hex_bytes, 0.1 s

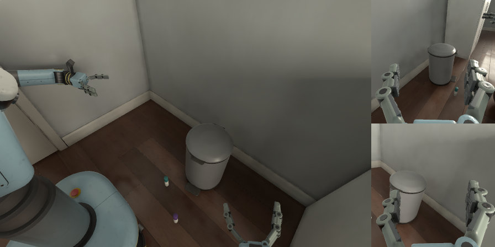R 185 490 155, 16 8 98, 93 -34 -12, 104. L -402 506 723, 98 8 -18, -18 4 -98, 104. Camera 1079, 1 73 68, 100 -2 0

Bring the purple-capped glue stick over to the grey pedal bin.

78F7D880880080080000278D801804800800800000
